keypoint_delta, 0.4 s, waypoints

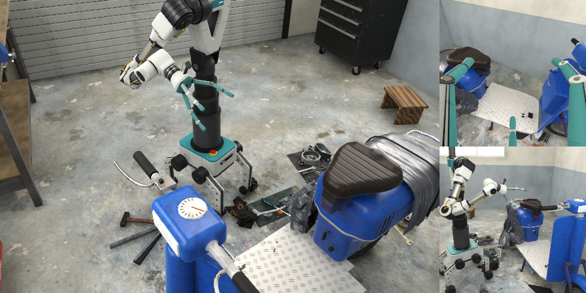R -25 701 1109, 69 38 -62, -72 35 -60, 175, tips 0 -96 200, 83 48 200, -83 48 200. Base. Camera 1680, 0 62 79, 100 0 0

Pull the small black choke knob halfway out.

R501604499500502501498502502 B500500500
